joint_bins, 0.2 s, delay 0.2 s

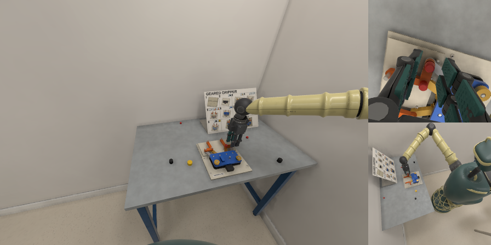R joints 127 49 47 112 108 70 126, 687 -267 70, 1 0 -100, -97 -25 -1, 34. Torso joints 560. Base. Camera 139 2 576, 82 3 -57, 4 -100 0

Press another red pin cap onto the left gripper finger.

128 131 127 114 131 133 112 77 128 128 128 128
